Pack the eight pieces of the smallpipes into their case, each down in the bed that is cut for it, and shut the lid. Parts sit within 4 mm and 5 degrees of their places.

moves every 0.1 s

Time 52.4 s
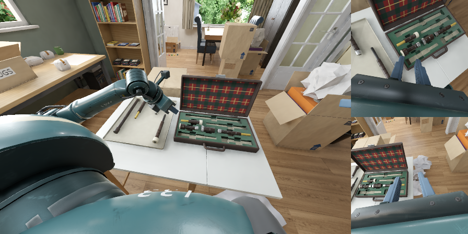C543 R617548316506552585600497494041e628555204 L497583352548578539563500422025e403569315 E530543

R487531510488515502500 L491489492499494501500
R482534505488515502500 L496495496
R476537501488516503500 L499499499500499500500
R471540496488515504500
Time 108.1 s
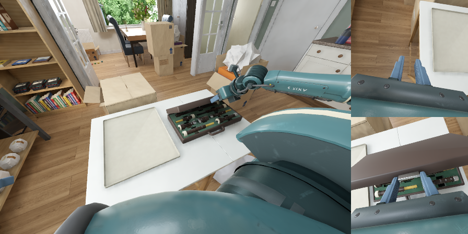C543 R551586377476579557591499540050e616531292 L389581278483579559596500527025e381567178 E465543

R507537471503500503500
R506540474503500502500
R504540477503499502500
R502540481503498502500
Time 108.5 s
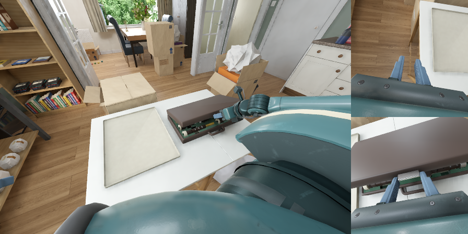C543 R557605366474574562592499540050e618530285 L389582278483579559596500527025e381567178 E465543

R500537484503498502500
R497531488502499502504
R496524491501499502500
R495516494501498502500
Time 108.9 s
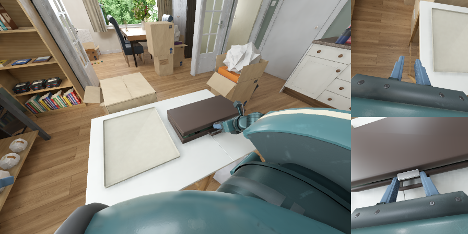C543 R558617363473572564592499539050e619537284 L389581278483579559596500527025e381567178 E465543

R494511495
R494507496
R494505496
R494503497
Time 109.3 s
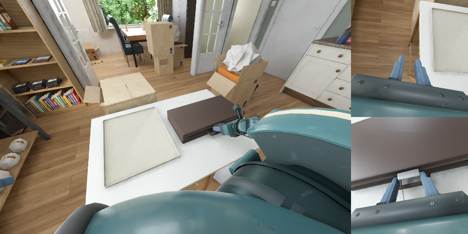C543 R558621362473571565592499539050e619539284 L389582278483579559596500527025e381567178 E465543

R494503497
R494502497501498501500
R494502497
R494502497
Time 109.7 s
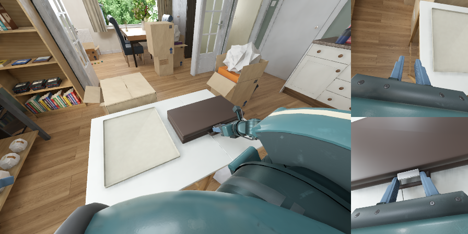C543 R558622362473571565592499539050e619542283 L389581278483579559596500527025e381567178 E465543

R494502497
hold
R494500497
hold
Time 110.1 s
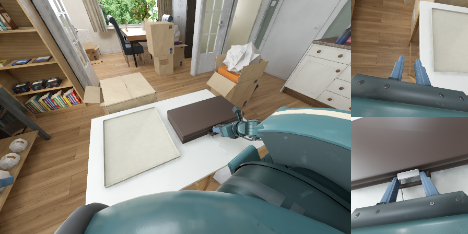C543 R558623362473570565592499540050e619543282 L389582278483579559596500527025e381567178 E465543

hold
R500499500500500500500
hold
hold
R499500500
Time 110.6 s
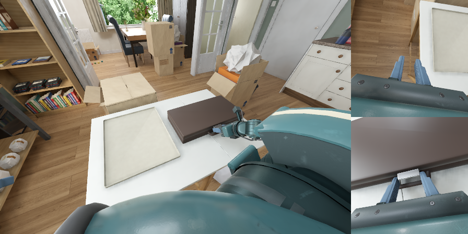C543 R559623362473571565592499539050e620543282 L389582278483579559596500527025e381567178 E465543

R500500500
hold
hold
hold
R500500500500500500516
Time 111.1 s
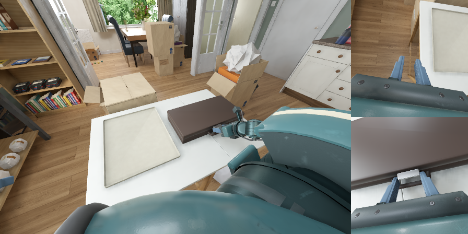C543 R559623362473570565592499539050e620544282 L389582278483579559596500527025e381567178 E465543

hold
hold
R501500501
hold
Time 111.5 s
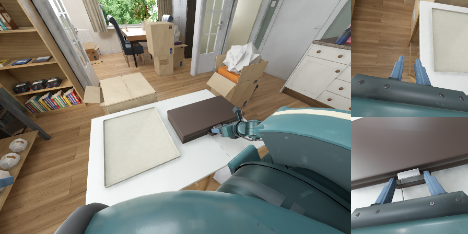C543 R559623362472570565592499539066e620544282 L389582278483579559596500527025e381567178 E465543

R500496498500499500500
R498490493499498500540
R499479490498499499540
R502468490496500499540
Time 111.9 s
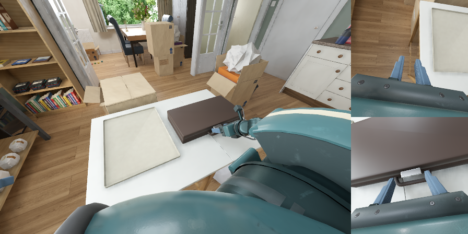C543 R558620360471571564591500541070e620539280 L389582278483579559596500527025e381567178 E465543

R504460494495500498536
R502455499494499497500
R499455502493499497500
R499457503493499497500e493467497
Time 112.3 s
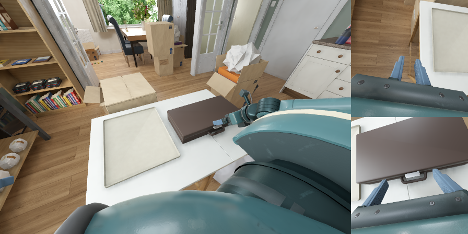C543 R559600358474578557591500541110e618521278 L389582278483579559596500527025e381567178 E465543

R498466502495499498500
R499476501496499499500
R500486501
hold
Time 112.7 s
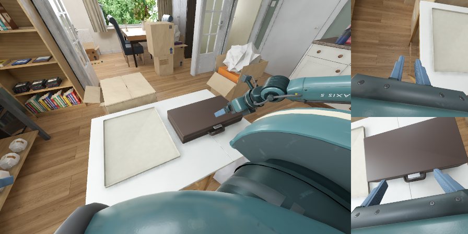C543 R559589358475582551590500543110e617515276 L389581278483579559596500527025e381567178 E465543

hold
hold
hold
R499500500
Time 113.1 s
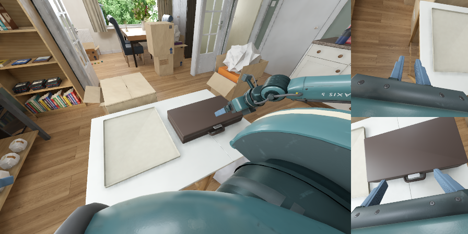C543 R559589358475582552590501543110e617515276 L389581278483579559596500527025e381567178 E465543

hold
R499500500
hold
hold
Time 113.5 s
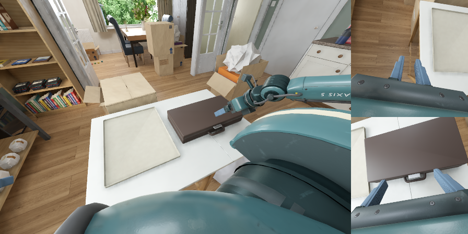C543 R558589358475582552590501543110e617515276 L389581278483579559596500527025e381567178 E465543

done
